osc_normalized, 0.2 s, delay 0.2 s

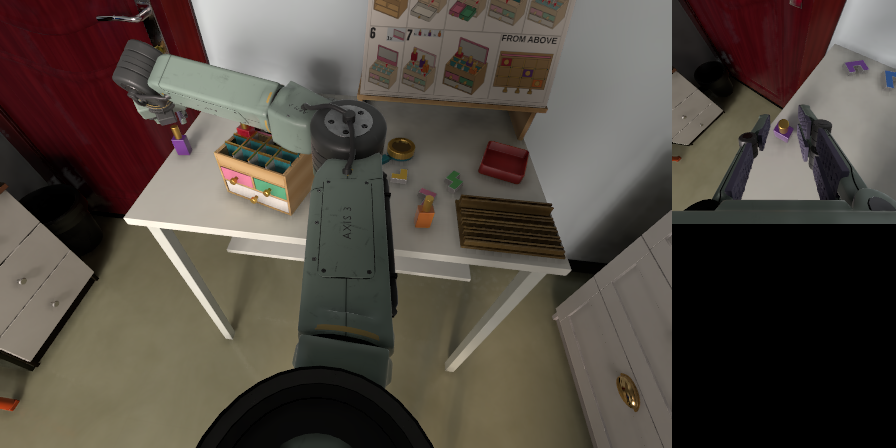R 957 262 120, 67 22 -71, 31 -95 0, 35. Base. Camera 232 -12 542, 63 -10 -77, -16 -99 0

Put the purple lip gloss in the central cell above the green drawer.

[0.019, 0.007, -0.098, 0.000, 0.000, 0.000, 0.41, 0.000, 0.000, 0.000]
